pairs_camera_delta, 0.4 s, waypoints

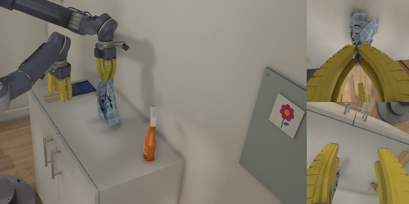R -399 -28 1700, -10 84 54, -70 -44 56, 71. L -207 -104 1745, -4 88 47, 59 40 -70, 0. Camera 1907, 9 -84 -54

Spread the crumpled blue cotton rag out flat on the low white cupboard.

R: position x=-9 y=+23 z=+11 rotation rx=+0.5 ry=-4.0 rz=-2.5 grip=-1 | L: position x=-62 y=+32 z=+67 rotation rx=+2.4 ry=-3.4 rz=-0.3 grip=+1
